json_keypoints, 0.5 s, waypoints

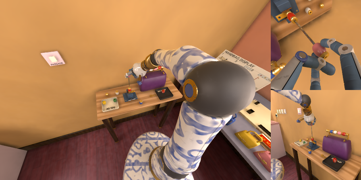R 522 180 240, 34 58 -74, 36 64 68, 32, tips 0 28 102, 19 9 148, -20 10 148. Camera 18 150 674, 66 -1 -76, -1 -100 0
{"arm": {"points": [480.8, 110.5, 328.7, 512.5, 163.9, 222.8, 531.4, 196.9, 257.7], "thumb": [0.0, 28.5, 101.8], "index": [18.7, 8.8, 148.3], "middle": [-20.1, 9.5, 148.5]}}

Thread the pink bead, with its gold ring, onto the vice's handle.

{"arm": {"points": [481.2, 110.3, 286.5, 515.7, 168.5, 185.6, 529.0, 191.9, 210.4], "thumb": [0.0, 28.3, 101.9], "index": [13.0, 8.1, 146.7], "middle": [-14.3, 8.6, 146.3]}}
